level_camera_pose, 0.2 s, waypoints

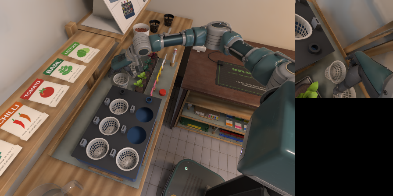R -108 629 595, -1 99 17, -99 1 -10, 72, tips 15 -12 123, 15 106 124, 6 44 74, -10 40 66, -22 39 60. Base. Camera 731, 4 81 59, 100 -5 0
R473657399499599517401501490072t500500500i500500500m500500500r500500500l500500500 B500500500

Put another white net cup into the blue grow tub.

R473659399499599517401501490069t500503501i500497501r500500499
